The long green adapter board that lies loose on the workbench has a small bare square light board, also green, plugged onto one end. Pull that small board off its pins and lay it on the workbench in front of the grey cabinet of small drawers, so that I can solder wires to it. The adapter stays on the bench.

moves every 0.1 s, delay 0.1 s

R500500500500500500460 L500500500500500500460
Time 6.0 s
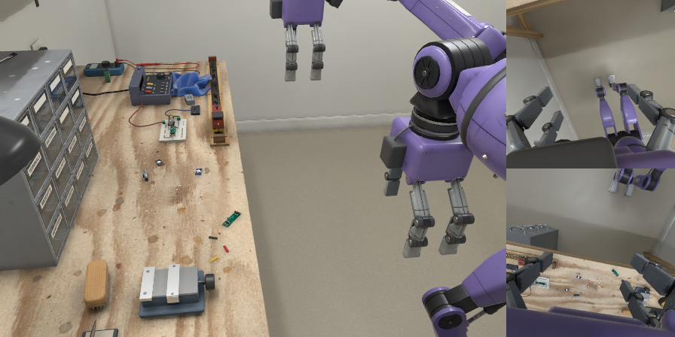C534 R524580469500600500512500401128e586540523 L561605369500600500488500599128e598557295

R493505496500507500460 L491503508499504504460
R483512489500517500460 L477507519499510511460
R473519483500526500500 L465511529498515516500
R468521480500530500500 L459512535496517519500
R468522479500532500460e478499475 L457513538495518521460e471505528
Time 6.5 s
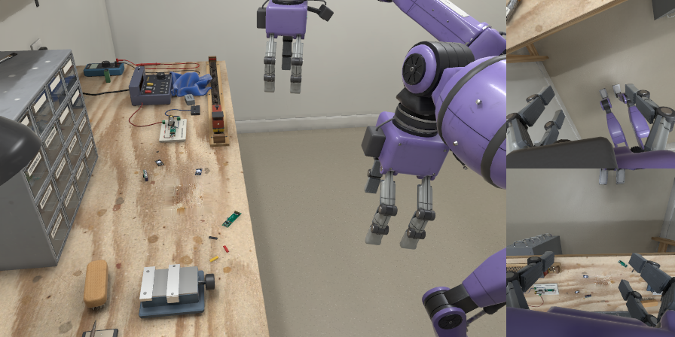C534 R514587463501600500476500403110e578540515 L547609381479598498508504600108e588559303

R468522479500532501460e479499473 L457513538493519522460e472505528
R468522479500532501469e479501472 L457512537492518522460e473507531
R468522479500532501500 L456512538491517521460
R467522479500533501500 L456512538489517521460
R467523479500533501500 L457513538488516521468
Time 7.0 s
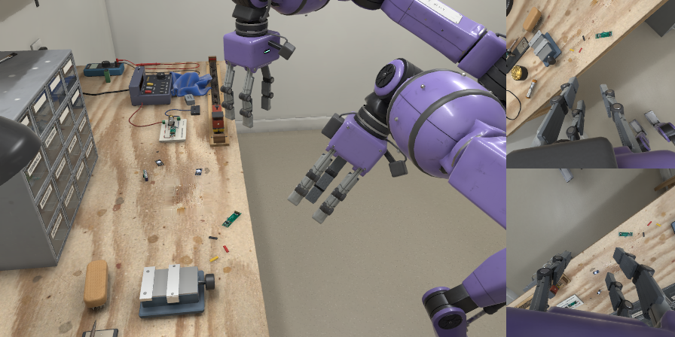C534 R496599451501600500424501435061e565542498 L523616401443582495535529589020e572563321

R467522479500532501500 L458514537488515520500
R467522478500532502500 L458515537487513520500
R468522478500532502500 L459518535487511518500
R468522480500532501500 L462521534487510516500
R471519482500529501500 L469524528491507512500
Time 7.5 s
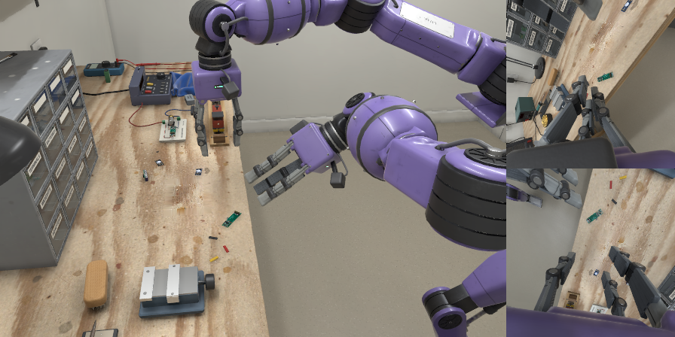C534 R480610440501600500401501485060e556549481 L502624419420560494539559571004e563569339

R476516484500524501500 L479527519
R485510489500515502500 L489521510
R494504495500506501500 L496509504
hold
R500499501
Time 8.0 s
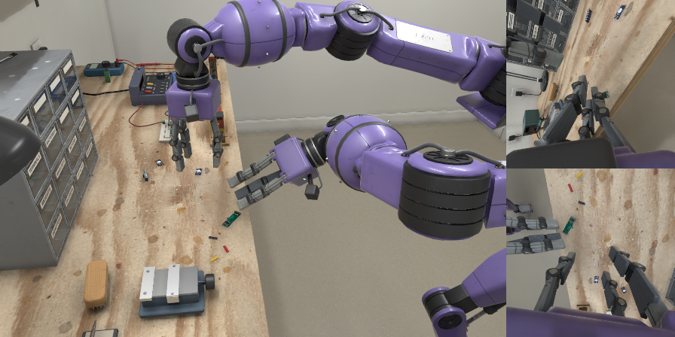C534 R472616435501600500401501516060e550558464 L494634426415553494537566566004e560577350

hold
hold
L493505505
L487509510500499500500
L489513509
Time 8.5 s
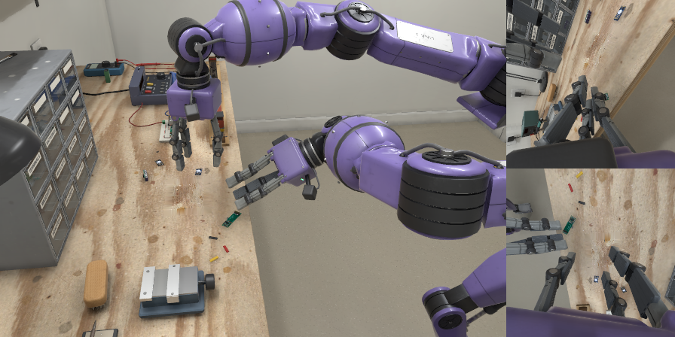C534 R472616435500600500401500516060e550558465 L491636428416553494536566566004e559579353

L494515505500499500500
L497513501
L499509501
L500507500
L501507500
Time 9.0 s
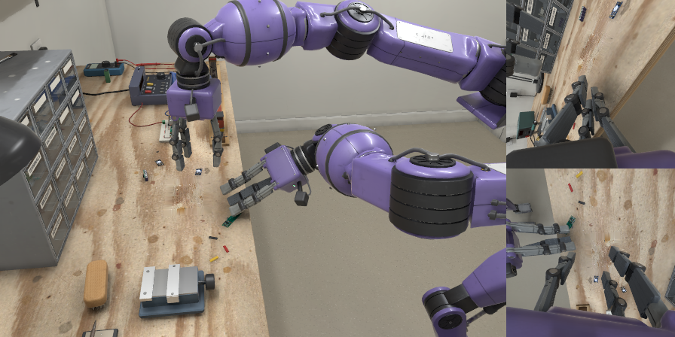C534 R472616435500600500401500516060e550558465 L490642430416553493536566566004e559583356

L500507499
L500508499
L500508499
hold
hold
hold
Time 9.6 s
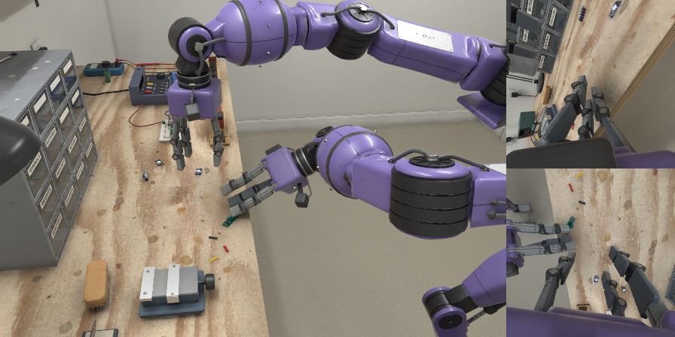C534 R472616435500600500401500516060e550558465 L490642430415552492535567566005e559583356

R500514489500500500470 L499508502501503499500
R502528478e498507493 L498507506501506499500
R504537472501499500500e499509492 L495507511501509498500
R506538473e499510494 L494507514501512498500
R512535480500499500500 L495507514502511499500
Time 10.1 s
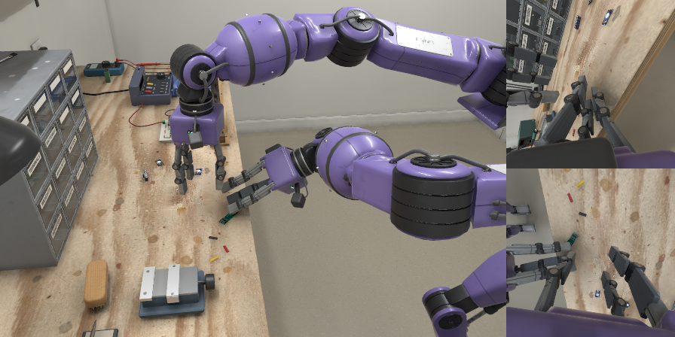C534 R474631424500600501401500515048e549562461 L488642433415552502543567560006e559582355

R516528487 L496507511502509499500
R518520496 L498507507
R516513500 L499507503502503499500
R509506502499500500500
hold
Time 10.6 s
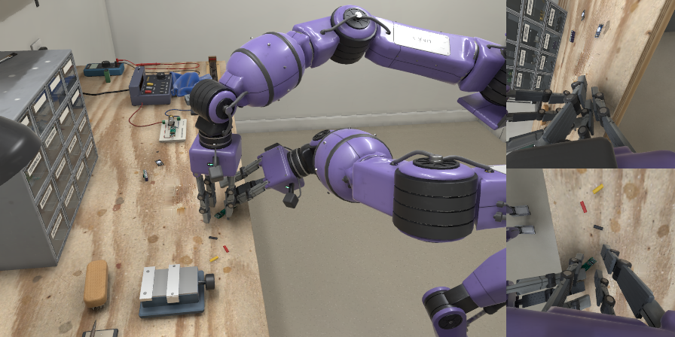C534 R483640421500600500401499514030e550561468 L487642436415552509547567557005e559582354

R499500500
hold
hold
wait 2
R498502500
hold
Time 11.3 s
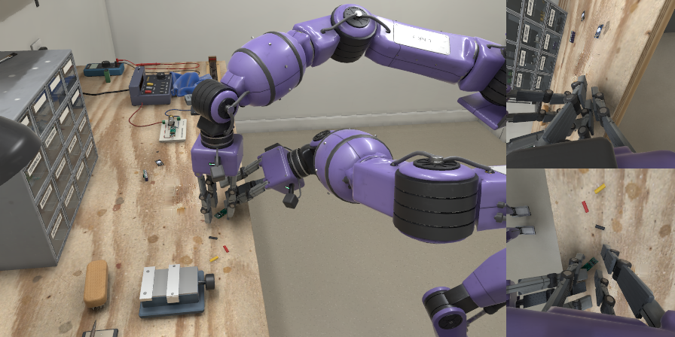C534 R483640421500600500401500514030e550561468 L487642436415552509547567557005e559582354

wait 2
R498501500500500500489
R497502500
R496503500
R496503499500501500500
R497503499
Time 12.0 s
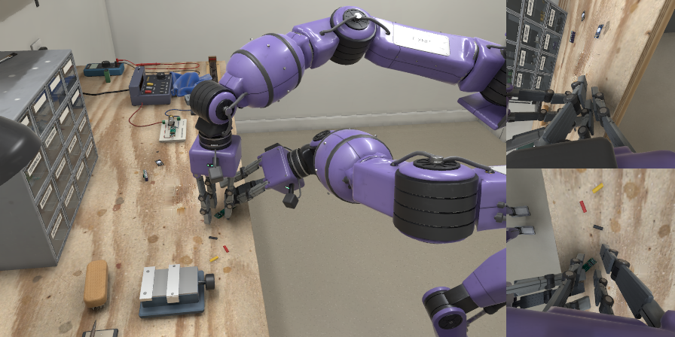C534 R482641421500600500401500514019e550562467 L487642436415552509547567557005e559582354

R496503499
R496504500
R498506500
R499506500
R499506500
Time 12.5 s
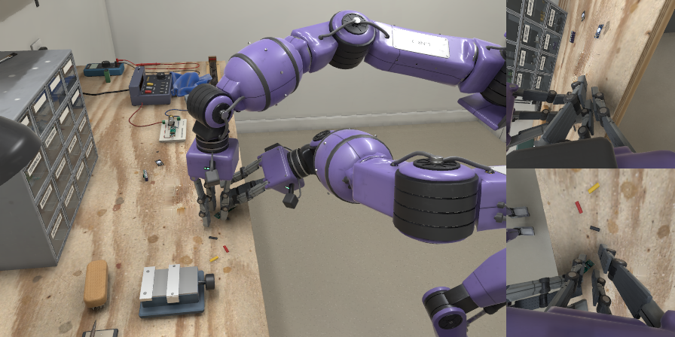C534 R481643420500600500401500515019e549564466 L487642436415552509547567557005e559582354

R499505500
R499505500
R499504500
R499501500 L499501500500500500500
hold
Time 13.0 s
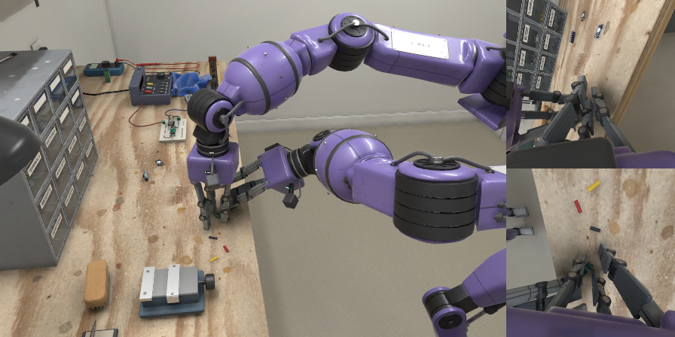C534 R481644420500600500401500515019e549565466 L487642436415552509547567557005e559582354

hold
hold
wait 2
R500501500500500500490
hold
hold
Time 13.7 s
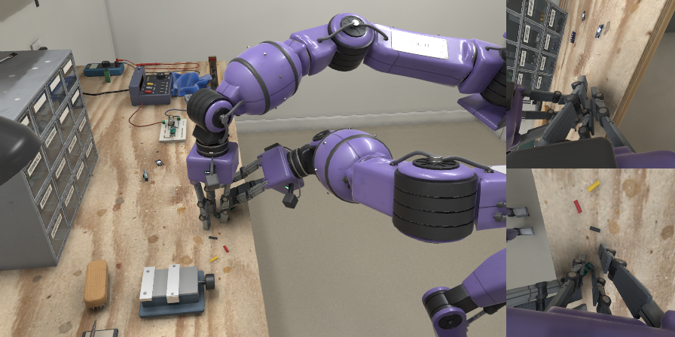C534 R480644420500600500401500515019e549564466 L487642436415552509547567557004e559582354

hold
hold
R500501500500500500497
hold
hold
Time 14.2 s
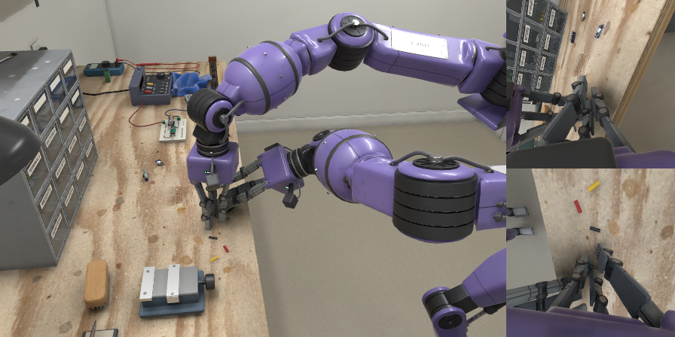C534 R480644420500600500401500515010e549564466 L487642436415552509547567557004e559582354

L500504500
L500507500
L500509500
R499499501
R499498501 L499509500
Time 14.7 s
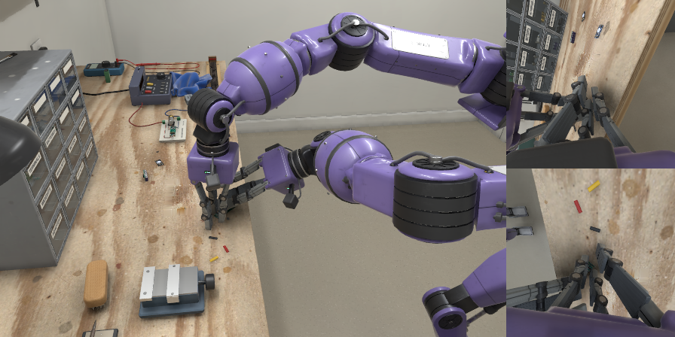C534 R480644420499600500401499515010e549564466 L487642436414551509546568557005e559582354

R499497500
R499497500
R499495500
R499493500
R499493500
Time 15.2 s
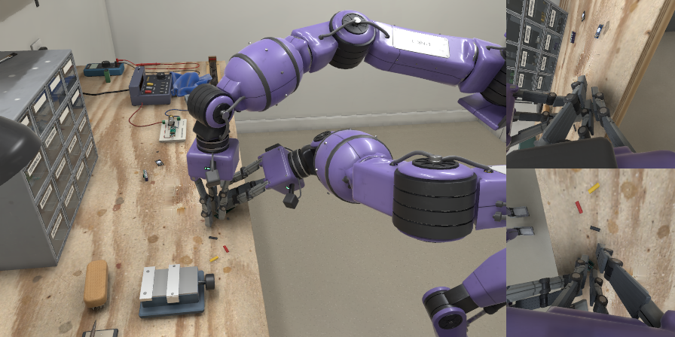C534 R481641420500600500401500515011e549563466 L487642436414551509546568557005e559582354

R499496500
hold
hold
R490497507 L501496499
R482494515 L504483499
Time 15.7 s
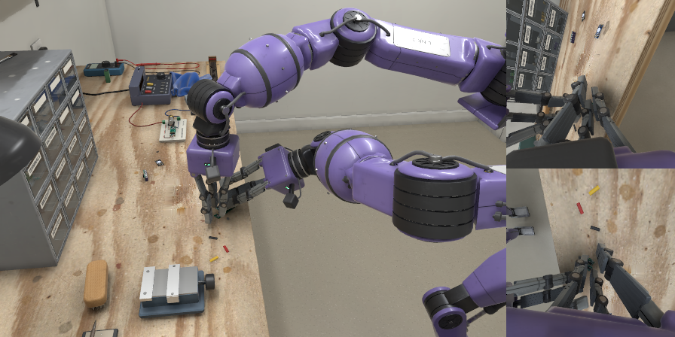C534 R479639421499600500401499515011e549563466 L488642436415552509547568557004e559581354

R478497519 L511471496
R478502518500500500500 L522468493
R485510512 L528470490
R493516505 L528473489
R497514501 L528475488
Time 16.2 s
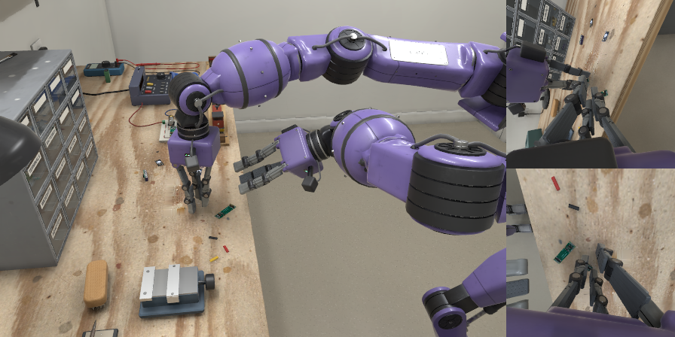C534 R470642429501600500401501515010e548571460 L499626432415552510547567557004e561571346

R499508500 L528476488
R500504500 L525480490
R500503501 L518484492
L509492496
L503498499
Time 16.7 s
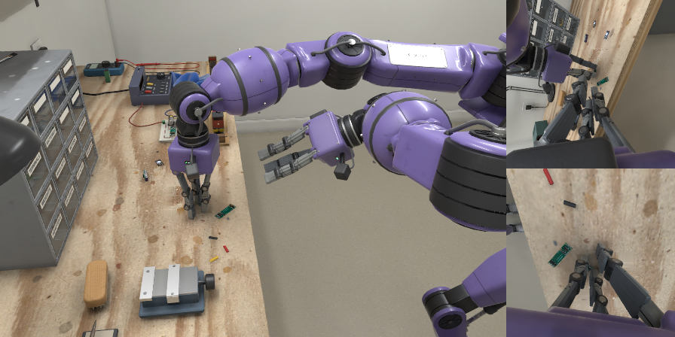C534 R470645429500600500401500515010e548572460 L511617427415552510547567557004e564564340

hold
hold
R500501500500500500510
hold
hold
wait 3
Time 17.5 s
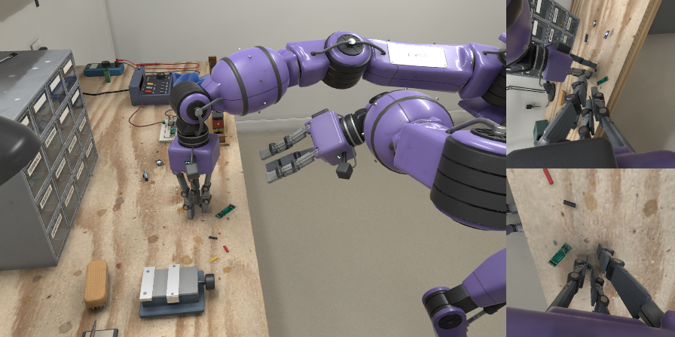C534 R470644429500600500401500515018e548572460 L511617427415552509547567557004e564564340

R499501500 L500499500500500500540
R499494500 L504495498500500500540
R500485500500500500540 L509489496500500500540
R503474501500500500540 L513485494500500500540
R507469503500500500540 L514484494500500500540
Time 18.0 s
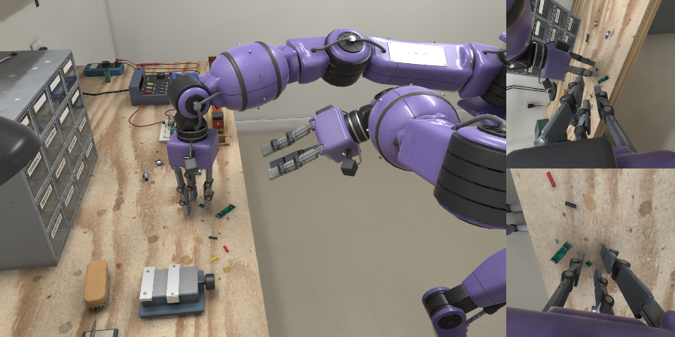C534 R470640429500600500401500515035e548571460 L513614426415552509547567557025e565562339

R514465507500500500540 L514484493500500500540
R522464511500500500540 L514484494500500500540
R528464514500500500540e515462538 L513486495500500500540
R531466515500500499531 L512487495500500500540
R529470514 L510488495500500499540
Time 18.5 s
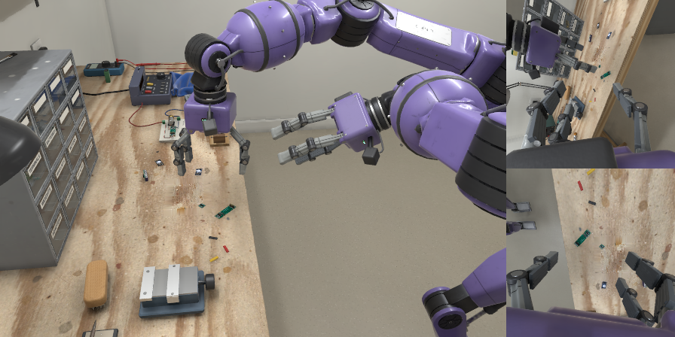C534 R482619435499600500401499515127e555550479 L522604422415551510547567557104e568555334

R524476512 L508491496
R514486508 L504495498
hold
hold
hold
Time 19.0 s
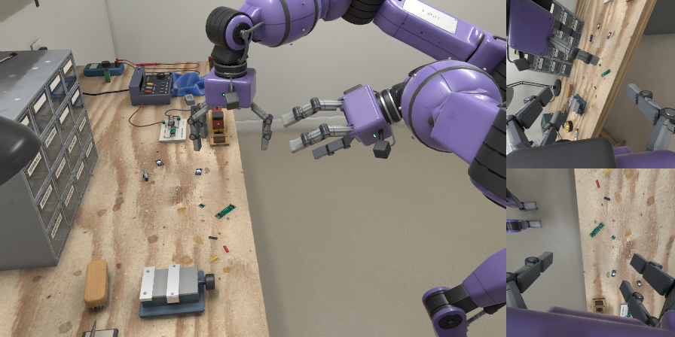C534 R489612439500600500401500515128e559545486 L524602421415552510548567557128e569553333

hold
hold
R501499500
R501499499
hold
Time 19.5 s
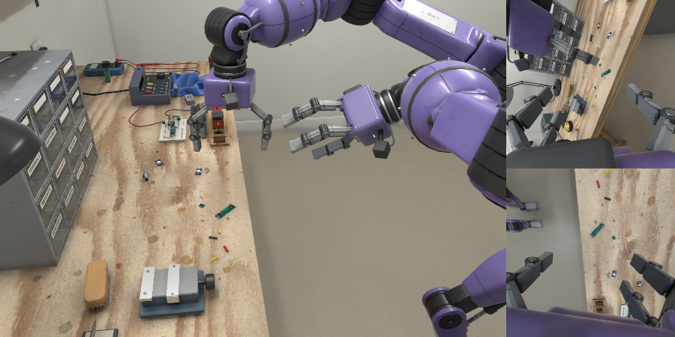C534 R489612438500600500401500515128e559545486 L524602421415552510548567557128e569553333

hold
hold
hold
hold
hold
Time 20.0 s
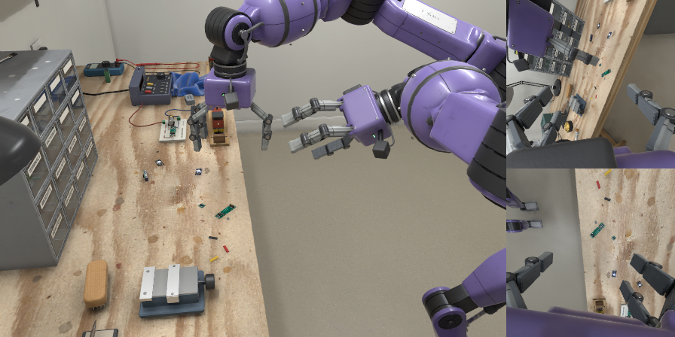C534 R489612438500600500401500515128e559545486 L524602421415552510548567557128e569553333

hold
hold
hold
hold
hold
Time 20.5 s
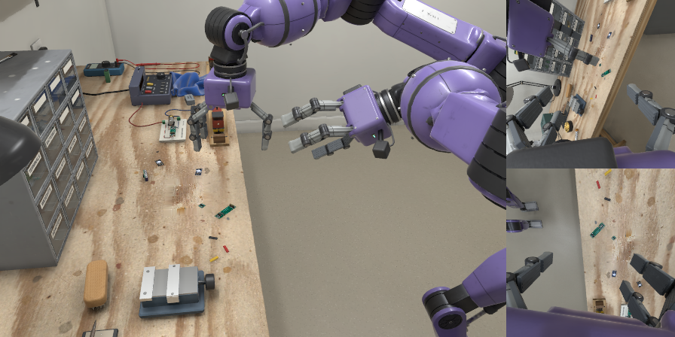C534 R489612438500600500401500515128e559545486 L524602421415552510548567557128e569553333

done
